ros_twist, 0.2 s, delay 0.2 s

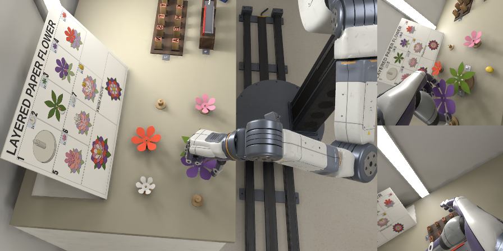R 457 -1 260, 37 70 -61, 77 -59 -22, 96, tips 15 -12 123, 21 106 124, 4 106 125, -13 107 122, -28 104 102. L 407 528 87, 16 25 -96, -83 56 0, 44, tips 15 -7 124, 15 -88 125, 6 -44 72, -10 -40 64, -21 -39 58. Camera 446 832 856, 0 -46 -89, -100 -7 4

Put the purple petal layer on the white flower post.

right_twist: {linear: {x: 0.000, y: 0.000, z: 0.000}, angular: {x: 0.00, y: 0.00, z: 0.00}}
right_gripper: {position: 0.096}
right_thumb: {thumb_x: 0.000, thumb_y: 0.000, thumb_z: 0.000}
right_index: {index_x: 0.000, index_y: 0.000, index_z: 0.000}
right_middle: {middle_x: 0.000, middle_y: 0.000, middle_z: 0.000}
right_ring: {ring_x: 0.000, ring_y: 0.000, ring_z: 0.000}
right_little: {little_x: 0.000, little_y: 0.000, little_z: 0.000}
left_twist: {linear: {x: 0.005, y: -0.090, z: -0.020}, angular: {x: -0.05, y: 0.04, z: 0.12}}
left_gripper: {position: 0.042}
left_thumb: {thumb_x: 0.000, thumb_y: 0.000, thumb_z: 0.000}
left_index: {index_x: 0.000, index_y: 0.000, index_z: 0.000}
left_middle: {middle_x: 0.000, middle_y: 0.000, middle_z: 0.000}
left_ring: {ring_x: 0.000, ring_y: 0.000, ring_z: 0.000}
left_little: {little_x: 0.000, little_y: 0.000, little_z: 0.000}
